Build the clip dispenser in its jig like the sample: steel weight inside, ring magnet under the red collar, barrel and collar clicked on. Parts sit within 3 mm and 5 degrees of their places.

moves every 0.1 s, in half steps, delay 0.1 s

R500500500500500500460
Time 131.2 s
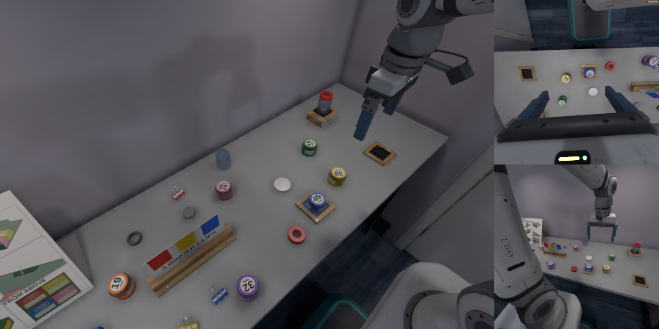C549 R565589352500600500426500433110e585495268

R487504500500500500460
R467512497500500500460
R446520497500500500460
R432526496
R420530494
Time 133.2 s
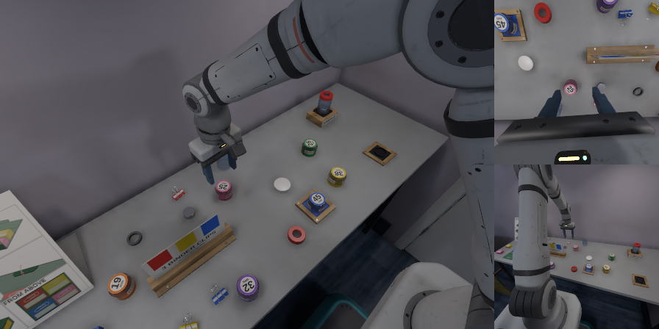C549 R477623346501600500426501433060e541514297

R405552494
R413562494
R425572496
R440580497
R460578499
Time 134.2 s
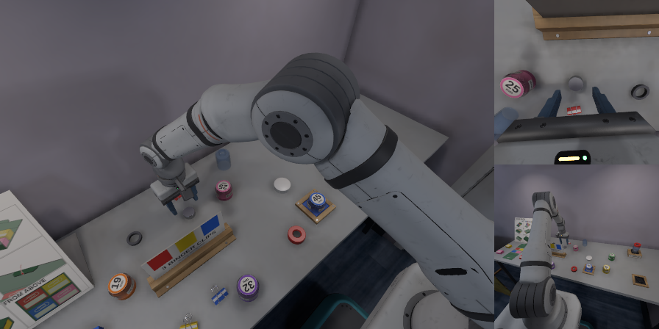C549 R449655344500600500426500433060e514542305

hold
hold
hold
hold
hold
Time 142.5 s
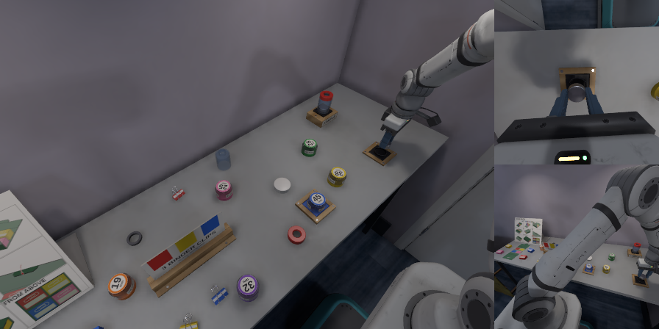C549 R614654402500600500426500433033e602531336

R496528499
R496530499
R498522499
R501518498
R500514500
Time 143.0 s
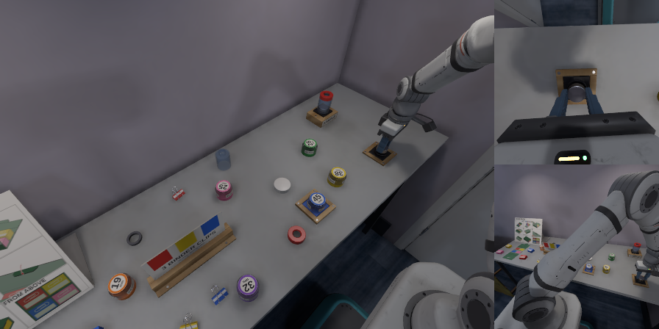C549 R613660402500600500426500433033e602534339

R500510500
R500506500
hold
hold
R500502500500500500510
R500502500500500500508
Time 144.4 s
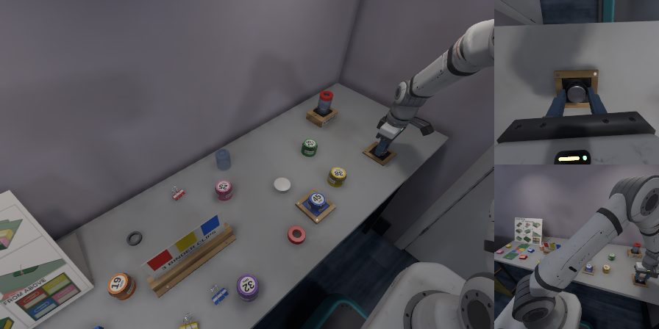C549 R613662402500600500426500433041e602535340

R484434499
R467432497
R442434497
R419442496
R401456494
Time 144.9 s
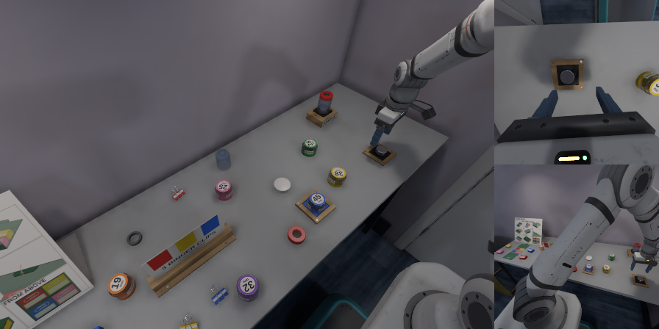C549 R604645401500600500426500433074e597526333

R392468494
R388480494
R386486494
R386492494
R386496494
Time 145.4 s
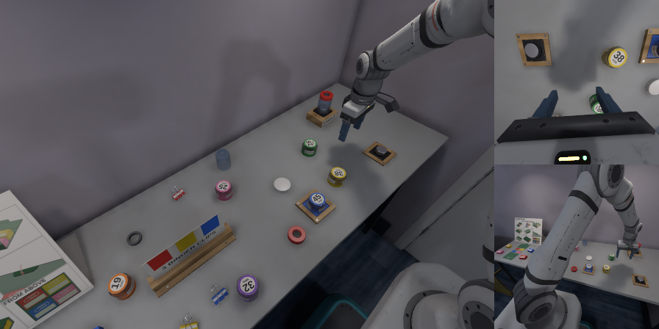C549 R575639399500600500426500433074e583521328

R386500494
R386500494
R386500494
R386500494
R386500494
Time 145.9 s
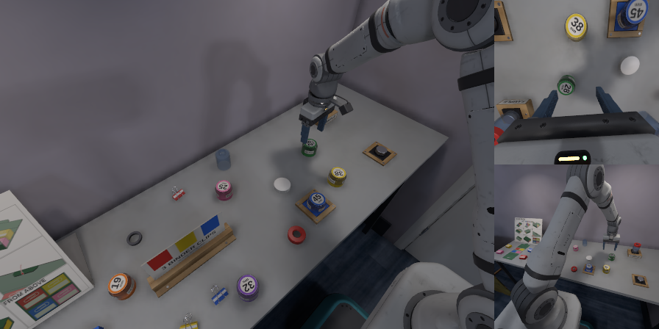C549 R545638397501600500426500433074e568523327

R386500494
R386500494
R386500494
R386498494
R386498494
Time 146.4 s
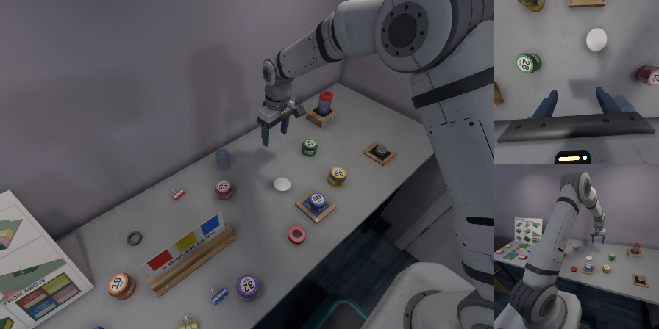C549 R514638396501600500426500433074e553528327

R387500492
R389502492
R392500494
R399502494
R415512495
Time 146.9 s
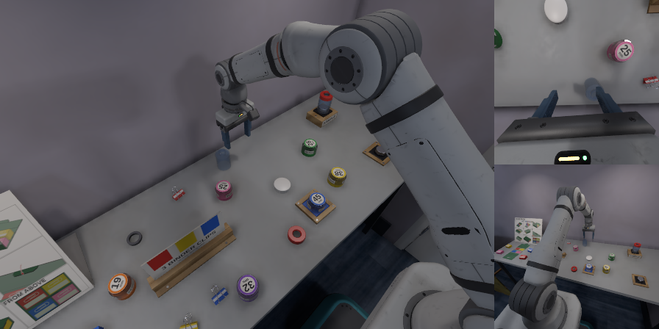C549 R485638394501600500426500433074e538539328

R436522496
R465528499
R487528500
R500518500
hold
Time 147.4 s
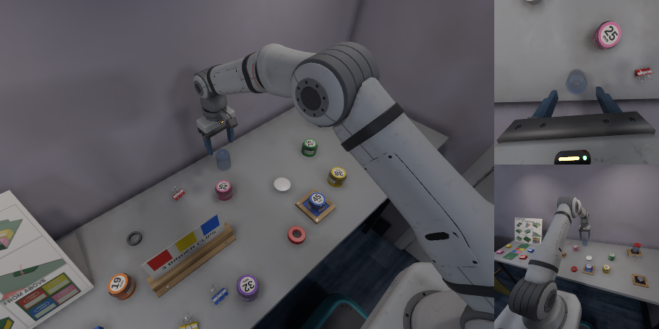C549 R473645393500600500426500433074e529549329

R500500500
hold
hold
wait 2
R503518497
R504540495
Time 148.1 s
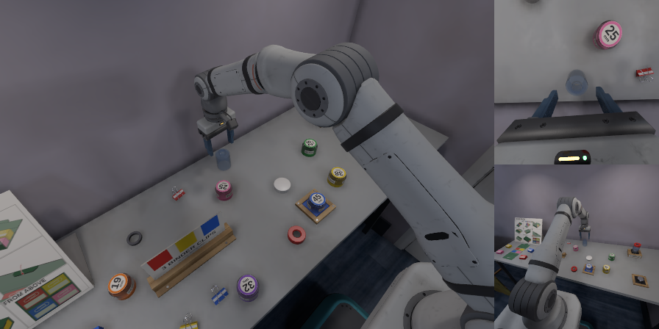C549 R473645393500600500426500433074e529549329

R504550495
R501546498
R501538498
R500526500
R500512500
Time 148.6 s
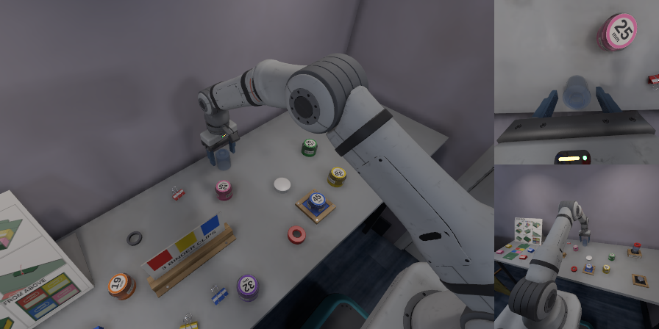C549 R474657392500600500426500433074e528554331

R500504500
hold
R500500500500500500463
hold
hold
hold
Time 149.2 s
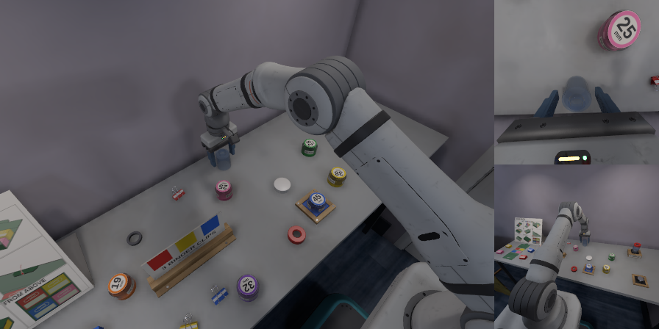C549 R473658392500600500426500433066e527555331

hold
hold
hold
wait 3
R503476499
R506452500
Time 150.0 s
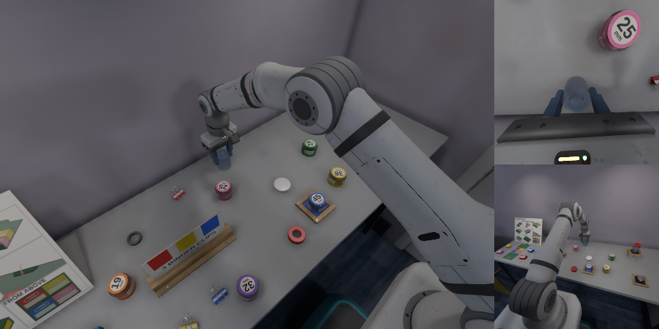C549 R473658392500600500426500433049e527555331

R521434501
R539434503
R564440504
R587448506
R604462505
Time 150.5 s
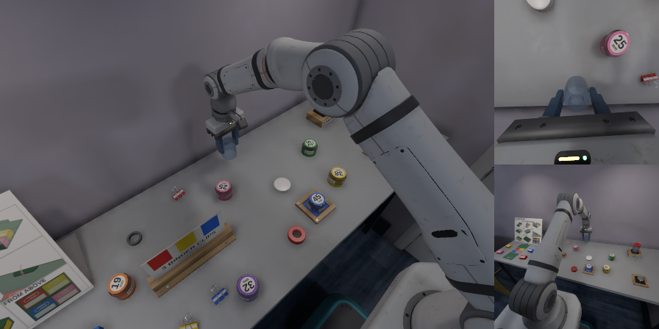C549 R482643393500600500426500433049e534543328

R610474505
R611484508
R613490508
R616496507
R616498507
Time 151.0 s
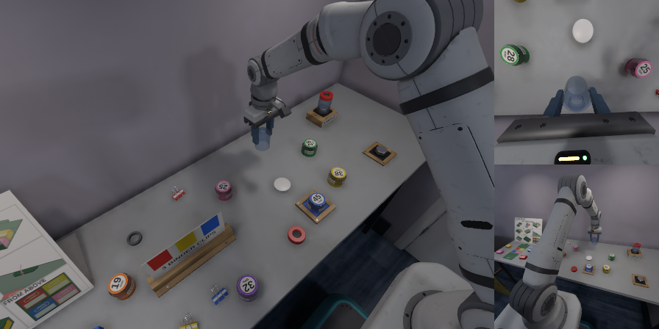C549 R510637395500600500426500433049e550529327

R614500506
R614500506
R614500506
R616498507
R615498509
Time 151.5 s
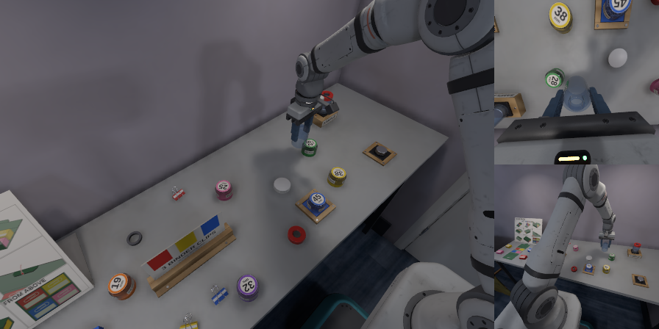C549 R541637397500600500426500433049e565522326

R613498508
R614500506
R614500506
R614500506
R614500506
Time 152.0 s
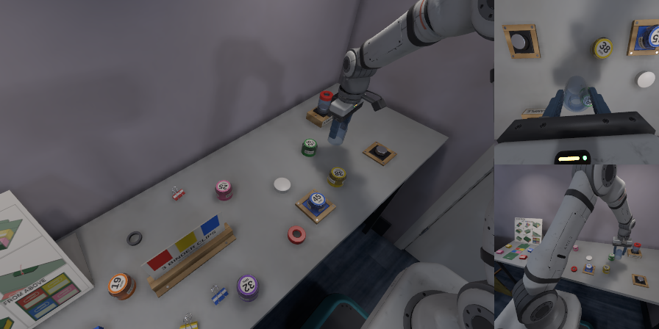C549 R574637399500600500426500433049e583520327

R616500507
R614502506
R608510506
R597520505
R576534506
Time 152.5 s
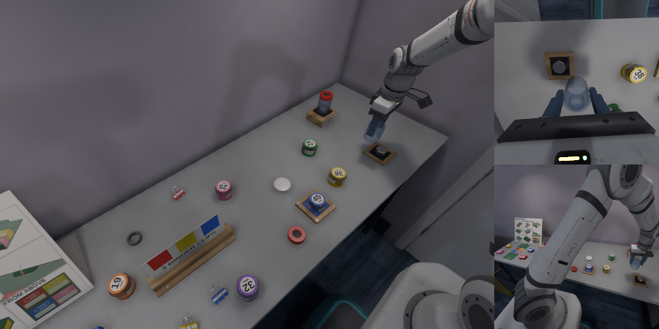C549 R601638401500600500426500433049e594522328

R551542504
R525542502
R508534501
R501518498
R500506500
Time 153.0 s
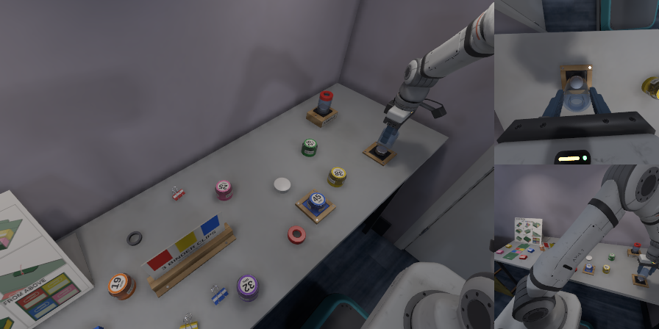C549 R613647402500600500426500433049e601527333

hold
hold
hold
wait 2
R500512500
R498524499
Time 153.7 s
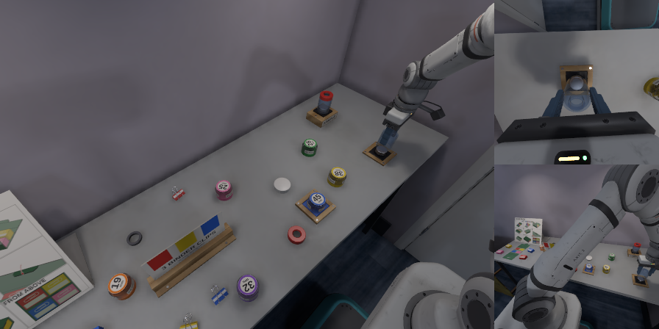C549 R613648402500600500426500433049e601528334

R498526499
R500520500
R500514500
R500512500
R500510500
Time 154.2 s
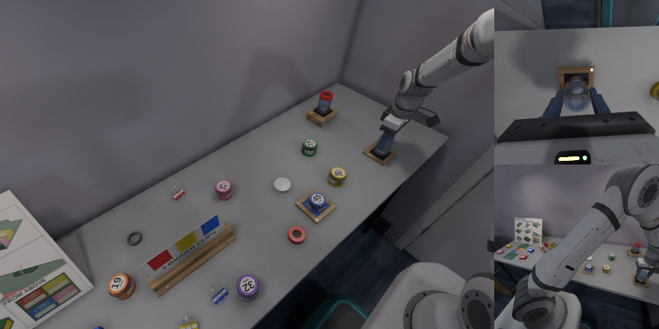C549 R613654402500600500426500433049e601531336

R500512500
R500518500
R500522500
R500528500
R500532500
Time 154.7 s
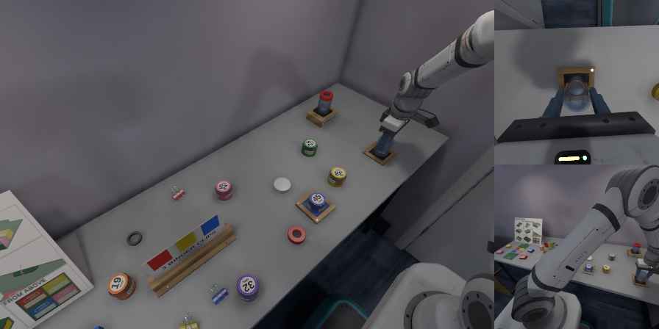C549 R613655402500600500426500433049e602532337

R500536500
R500534500
R500536500
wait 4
R500524500
R500512500
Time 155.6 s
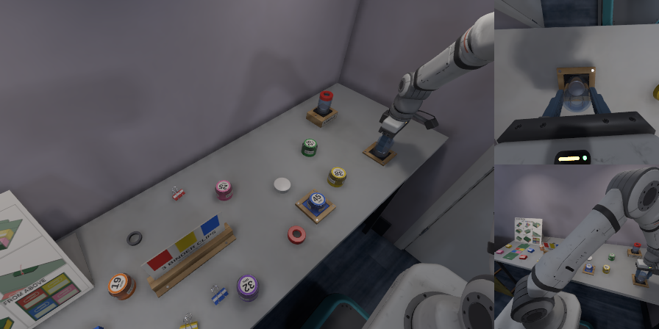C549 R613656402500600500426500433049e602532337

R500502500
R500494500
R501492498
R500492500
hold
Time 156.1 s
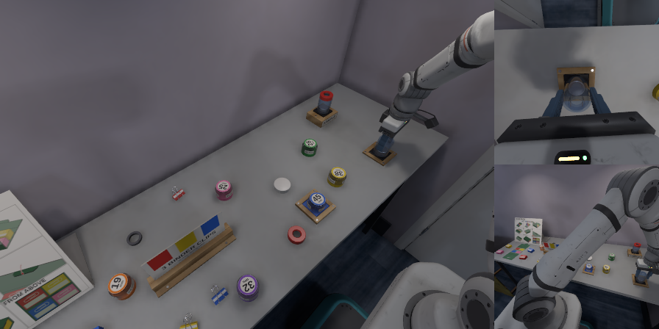C549 R613655402500600500426500433049e602532337

hold
hold
R500502500
R500506500
hold
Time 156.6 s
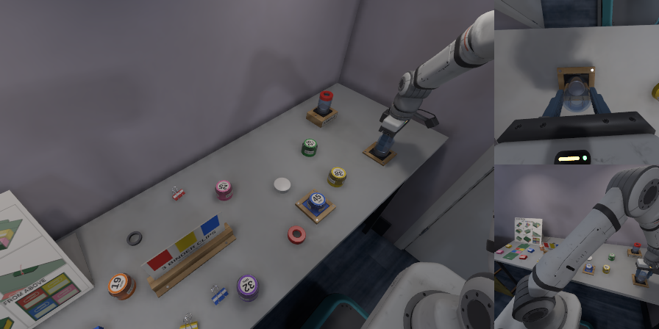C549 R613656402500600500426500433049e602532337

R500502500500500500510
R501500498500500500506
hold
hold
hold
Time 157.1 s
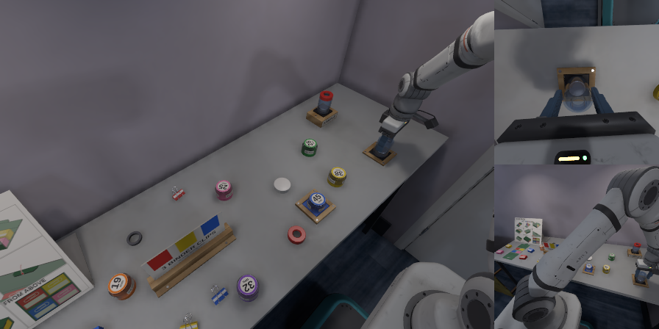C549 R613656402500600500426500433055e602532337

hold
R500478500500500500510
R498454499
R492434497
R480432491
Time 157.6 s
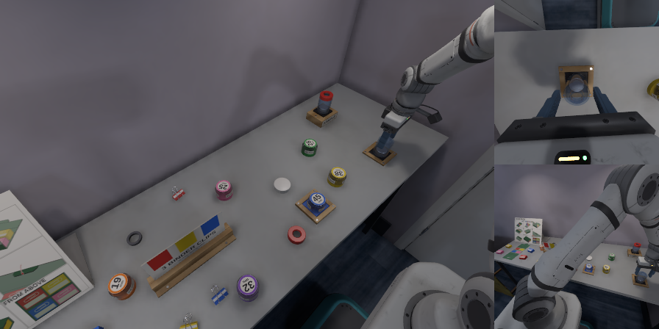C549 R613650402500600500426500433065e601529335

R449446481
R420466469
R401486463
R393498460
R391502459
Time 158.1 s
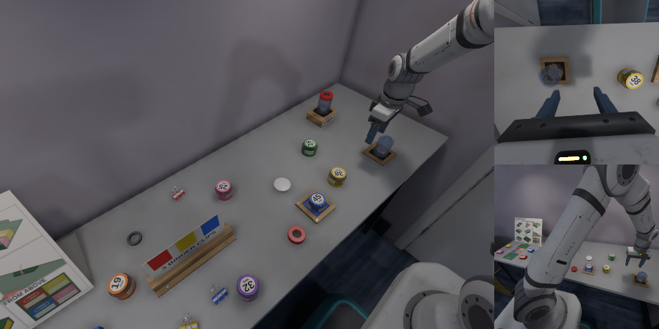C549 R595640395500600500426500433065e592520326

R389504459
R390504457
R392504458
R391502459
R389502459
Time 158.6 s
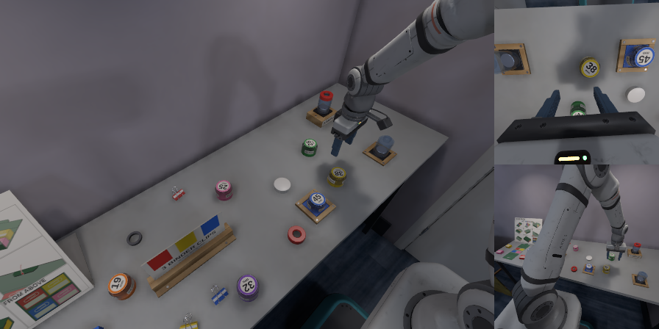C549 R566640383501600500426501433065e578515320

R389504459
R392504458
R392502458
R391502459
R389502459
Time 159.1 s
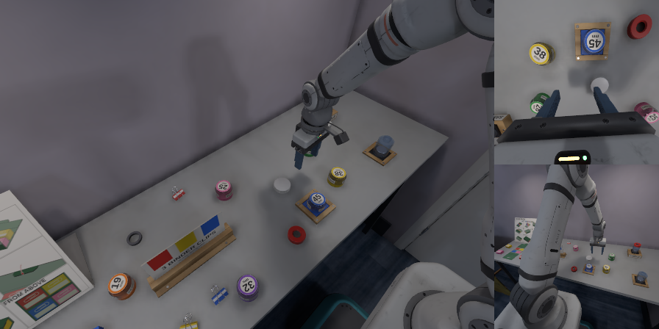C549 R537641372501600500426501433065e564514315

R390504457
R392504458
R391504459
R391504459
R389502459
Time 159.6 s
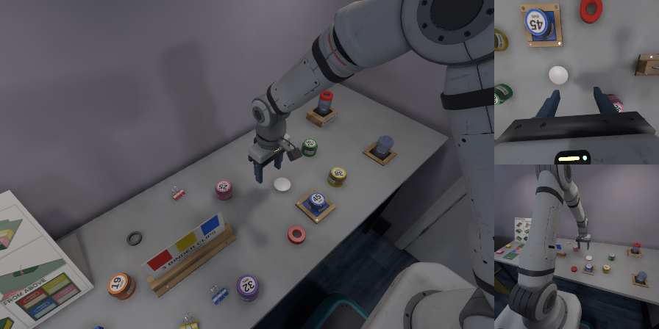C549 R508642361501600500426501433065e550517311

R390502457
R392502458
R392504458
R391502459
R392502458
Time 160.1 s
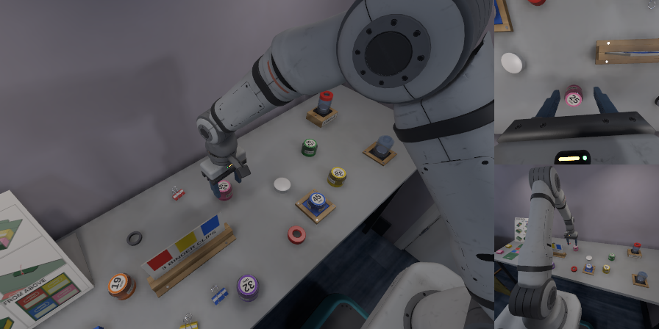C549 R479643349501600500426501433065e534523306

R392504458
R392504458
R389504459
R391502459
R392502458
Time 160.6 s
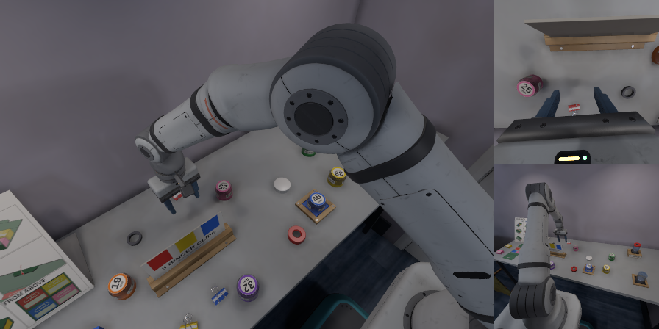C549 R449644338501600500426501433065e519533301

R392504458
R394508458
R401516463
R410524466
R431536473
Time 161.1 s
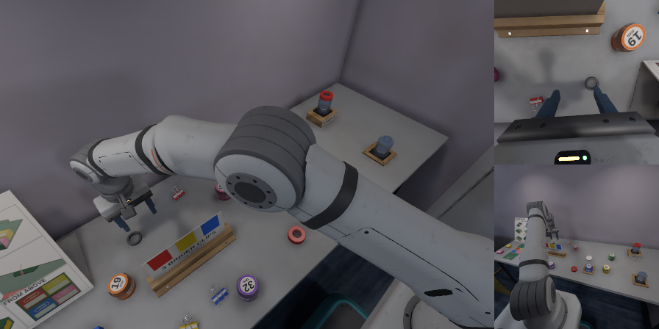C549 R422647327501600500426501433065e503552296

R455546483
R477542492
R492532499
R500518500
hold
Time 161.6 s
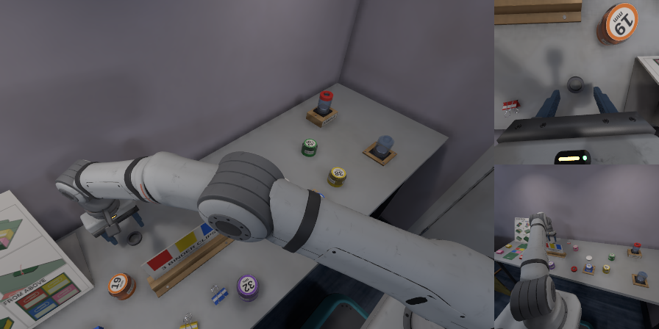C549 R413657324500600500426500433065e496568295

hold
hold
hold
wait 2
R502516501
R503532499
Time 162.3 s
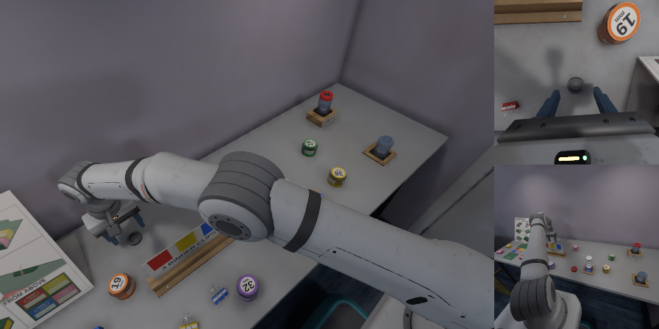C549 R413657324500600500426500433065e496568295

R503538499
R502530501
R502520501
R500512500
R500506500
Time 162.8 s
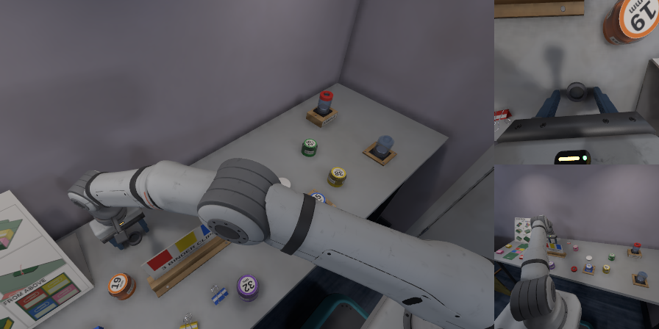C549 R414665324500600500426500433065e495572295

R500502500
hold
R500500500500500500463
hold
hold
hold
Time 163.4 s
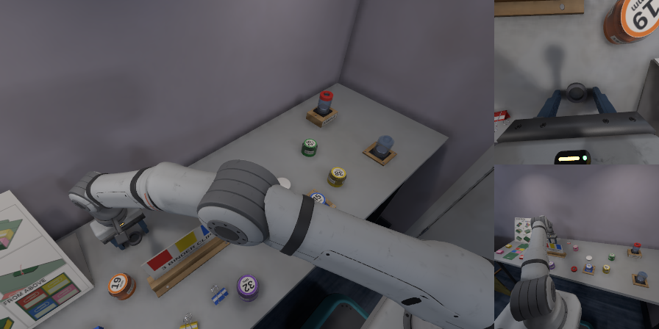C549 R414666324500600500426500433057e495573295

hold
hold
hold
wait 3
R503476499
R504450501
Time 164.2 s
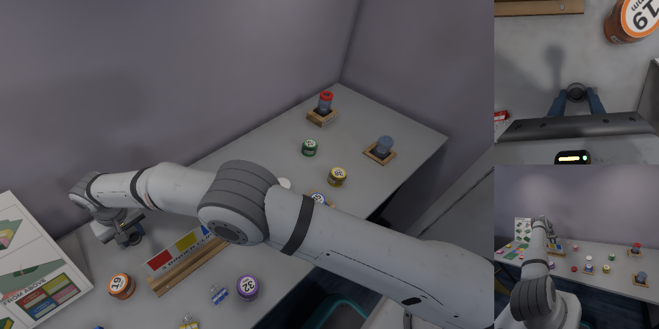C549 R414666324500600500426500433039e495571295

R513430504
R528426509
R549424518
R567428527
R584438532
